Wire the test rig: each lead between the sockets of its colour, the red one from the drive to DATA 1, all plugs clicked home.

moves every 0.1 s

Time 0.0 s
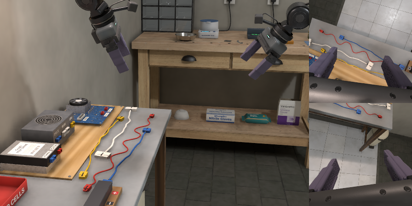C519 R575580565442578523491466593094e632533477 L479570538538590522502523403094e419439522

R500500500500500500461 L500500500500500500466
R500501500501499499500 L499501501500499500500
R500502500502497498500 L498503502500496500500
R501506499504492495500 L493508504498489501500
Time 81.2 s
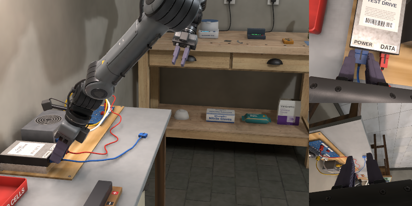C519 R524598649471581449594516470027e564482727 L432632507453588508516500599024e510521465

hold
L500500500
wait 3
L500500500500500500512
hold
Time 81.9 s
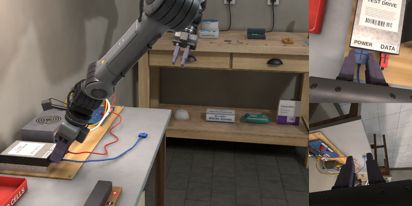C519 R524598649471581449594516470027e564482727 L432632507453588508516500599024e510521465

hold
hold
L501500500
L504498499
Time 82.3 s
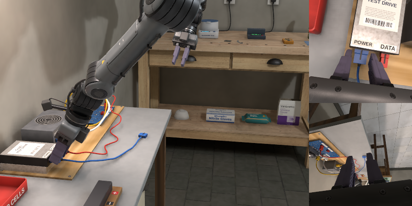C519 R524598649471581449594516470027e564482727 L432632507453588508516500599036e510521465

L508494499500500499500
L512484498
L515475499500502500503
L520470503500506500500
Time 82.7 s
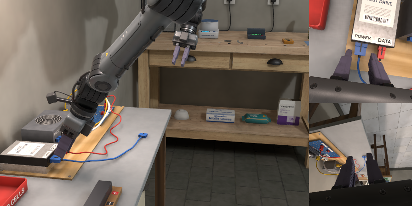C519 R524598649471581449594516470027e564482727 L437625507454589508517500598036e512515459

L524471511500511500500
L527480522500518500500
L529490532500526500500
L531496539500531500500
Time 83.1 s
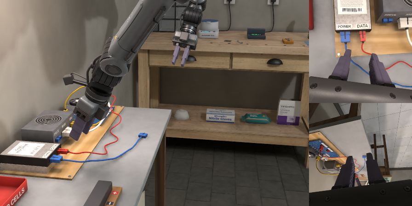C519 R524598648471581449594516470027e564482727 L449616516458589520543500590039e511505453

L531499541500534500500
L532500542501535499500
L533502542501535499500
L534505543501535500500
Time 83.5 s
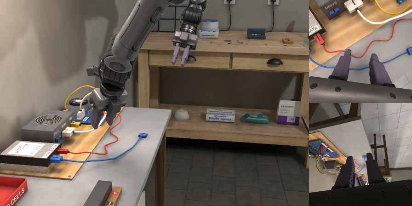C519 R524598648470581449594516470027e564482727 L463616534474589538583500556039e508507454

L536509544501535500500
L537514544500534500500e495527521
L537518543500534500500e494530526
L534521539500533500500e490530529
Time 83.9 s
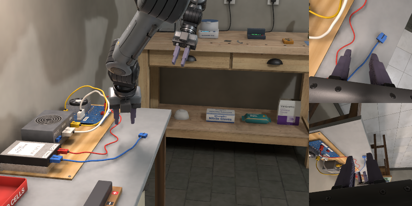C519 R524598648471581449594516470027e564482727 L479622554497588547600500506039e506518463

L528521533500530500500e479524530
L521520525500525499500e464513527
L512517515500518499500e459504523
L504511506500510500500e472500514
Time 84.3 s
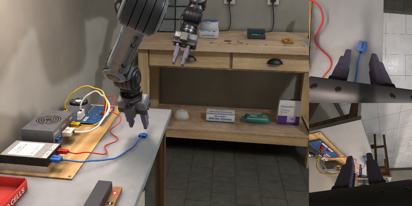C519 R524598649470581449594516470027e564482727 L488631566515588545595500469039e493525475

L502506501500505500500e487499507
hold
hold
hold
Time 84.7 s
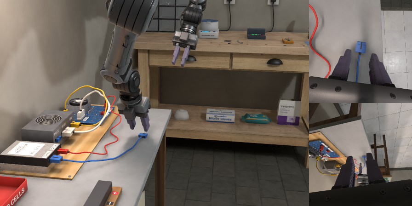C519 R524598649471581449594516470027e564482727 L489633566517588544593500464039e489525477

hold
L501502502
L501505504
L503511508e496506510
L504516510e495508514
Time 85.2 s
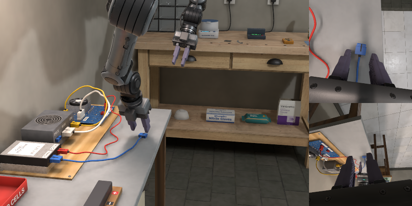C519 R524598648471581449594516470027e564482727 L490635568517588544593500464039e489526479

L503515510e497508514
L503513508e498507512
L502509505e497504509
L501504502500500500460e496501505
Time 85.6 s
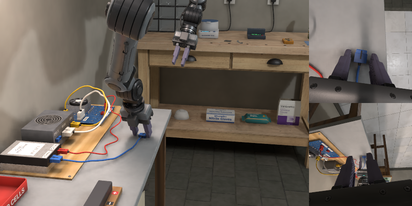C519 R524598649471581449594516470027e564482727 L491641571517588544593500464039e487529485

Le497499502
hold
L500501500
hold
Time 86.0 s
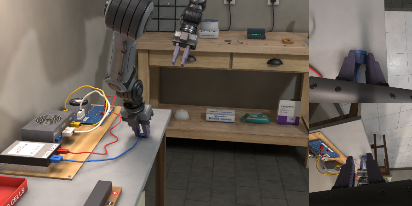C519 R524598648471581449594516470027e564482727 L491641571517588544593500464025e487529485

hold
L500500500
L500498500
L500494500e494496497
L499486499500499500500e489490493
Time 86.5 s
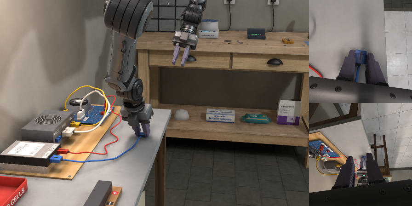C519 R524598649471581449594516470027e564482727 L491640571517588544593500464024e485528484

L497478498500497500500e492487488
L491475495500491500500
L484477491500484500500
L476483487500476500500
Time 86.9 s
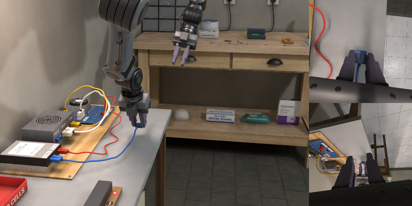C519 R524598649471581449594516470027e564482727 L487630569510588546598500478024e484522477

L470488483500471500500
L466490481500468500500
L465490480500467500500
L466491480500467500500
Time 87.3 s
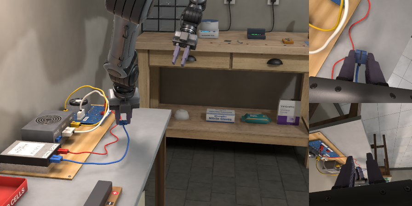C519 R524598648471581449594516470027e564482727 L473625561489588545597499525024e490517469

L466493480500467501500
L466496479500467501500e514501494
L467498478500467500500
L467501477499467500500
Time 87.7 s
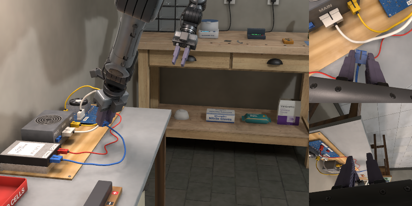C519 R524598649471581449594516470027e564482727 L458623552468588534572499569024e495517465

L467503478499467500500
L468504480500468500500
L470506480500470500500
L472510485500476501500
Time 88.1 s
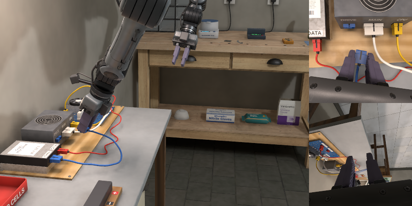C519 R524598648471581449594516470027e564482727 L444625542456589515531499595024e497520468

L475514491499484501500
L479515497499492500500
L484513500
L490507501
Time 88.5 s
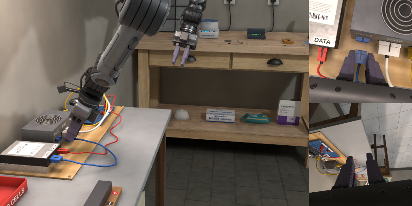C519 R524598649470581449594516470027e564482727 L434631540454588507516500599024e495526475

L495503501500500500500
hold
hold
hold
hold
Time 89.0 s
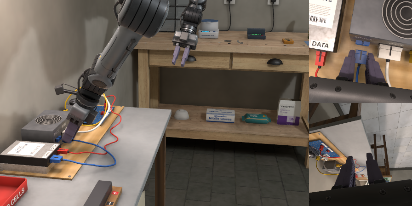C519 R524598649471581449594516470027e564482727 L433632540454588507516500599024e495526476

L498500500
L496500500
L495499501
L495500501
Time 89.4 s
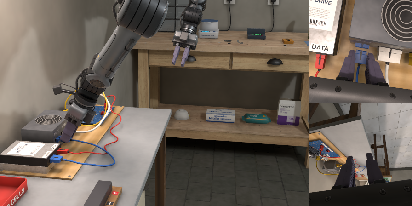C519 R524598649471581449594516470027e564482727 L431632540454588507516500599024e494526476

L496500500
L495500500
L493499501501500501500
L489498502
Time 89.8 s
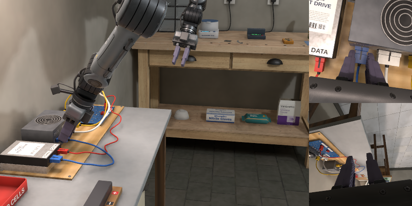C519 R524598648471581449594516470027e564482727 L430631540454588508516500599024e494526477

L482496503501499502500
L475494504501498504500
L468492505502498506500
L466490505503498507500
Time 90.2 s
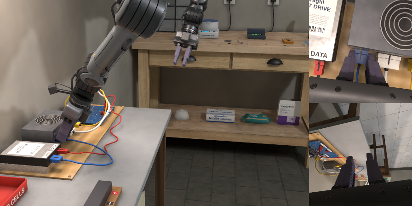C519 R525598648471581449594515471027e564482727 L428631541455589507516500599024e492527478

L466490505
L468491505
L480494503502499505500
L492498501501500503500
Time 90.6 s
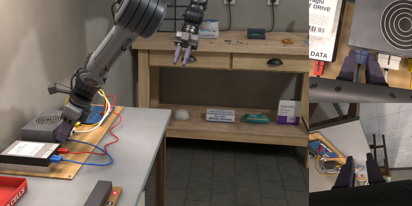C519 R525598648471581449594515470027e564482727 L428631541455589508516500599024e492527478

L499500500500500502500
L504501499500500501500
L505502499
hold
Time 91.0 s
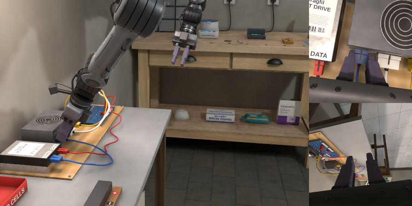C519 R523598649470581449594516470027e564482727 L428631541453588508516500599024e493527477

hold
L501500500500500500500
hold
hold
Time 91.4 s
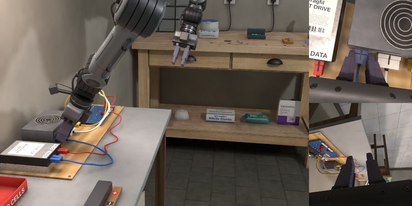C519 R524598649471581449594516470027e564482727 L428631541453588508516500599024e493527477

hold
L500500500
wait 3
L500500500500500500512
hold
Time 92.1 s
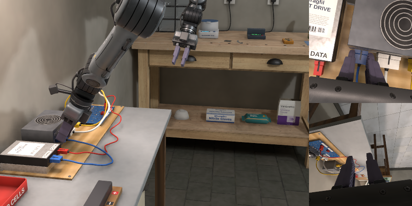C519 R524598649471581449594516470027e564482727 L428631541453588508516500599024e493527477

hold
hold
hold
hold
L501500500
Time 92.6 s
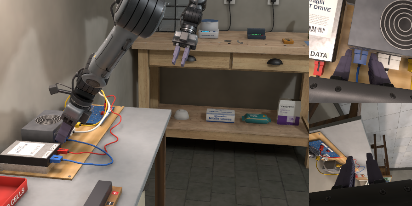C519 R524598649471581449594516470027e564482727 L428631541453588508516500599036e493527477

L504498499
L508495498499501499533
L512486497
L514476497
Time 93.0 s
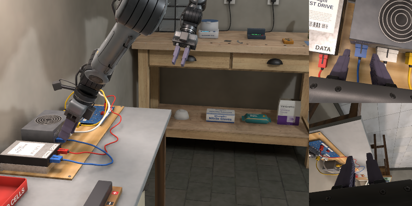C519 R524598649471581449594516470027e564482727 L432627540454588508517500599051e494525474

L518468496
L521463494
L523462489
L525464484
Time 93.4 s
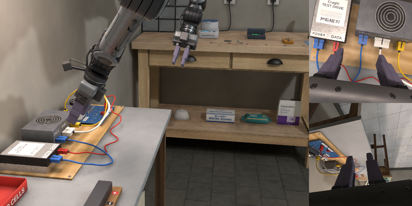C519 R524598649471581449594516470027e564482727 L442611536454588508517500599069e496515463

L526467480
L526470479
L522475482
L517480486
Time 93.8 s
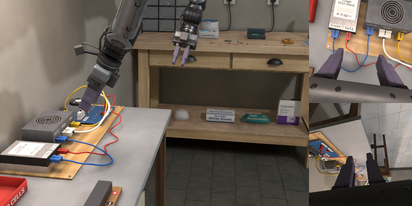C519 R524598648471581449594516470027e564482727 L453598528454589508517500599069e499500453

L511488491
L505495495
L502499498
hold
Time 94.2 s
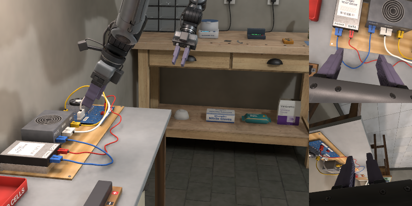C519 R524598649471581449594516470027e564482727 L455596526454589508517500599069e499495450

L500500500
hold
hold
hold
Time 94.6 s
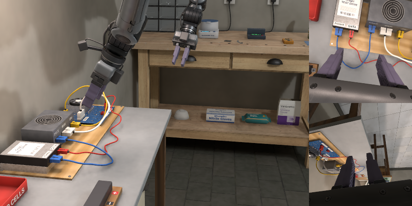C519 R524598649471581449594516470027e564482727 L455596526454589507517500599069e499495450

hold
hold
hold
hold
